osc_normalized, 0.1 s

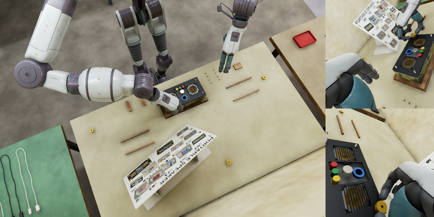R 537 -96 74, 0 -3 -100, 72 70 -2, 14, tips 23 34 133, 28 82 136, 9 55 89. L 445 243 192, 1 1 -100, -81 58 0, 119, tips 21 14 152, 29 -129 154, 6 -130 155. Base. Camera 861 -262 1185, -29 12 -95, 41 91 -1

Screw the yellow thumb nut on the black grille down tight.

[0.000, 0.000, 0.000, 0.000, 0.000, 0.000, 0.85, -0.025, 0.016, 0.001, 0.023, -0.015, 0.001, 0.000, 0.000, 0.000, 0.000, 0.000, 0.000, 0.000, 0.000, 0.000, -1.00, 0.000, 0.000, 0.000, 0.000, 0.000, 0.000, 0.000, 0.000, 0.000, 0.000, 0.000, 0.000]
